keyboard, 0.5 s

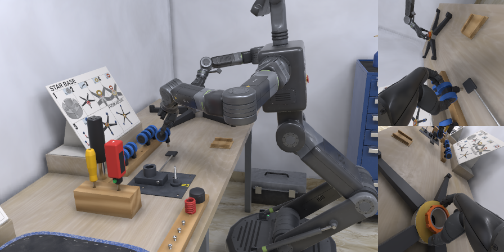R 30 520 1948, 0 100 1, -62 1 -79, 87, tips 15 -4 124, 24 97 125, 6 98 126, -10 40 66, -21 39 60. L -117 461 1335, -44 89 11, -24 0 -97, 41, tips 16 -19 124, 24 -74 125, 6 -74 125, -10 -43 56, -22 -42 51. Base. Camera 591, -1 32 95, 100 4 0

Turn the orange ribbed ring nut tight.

R> a1 q41 L> a1 x15
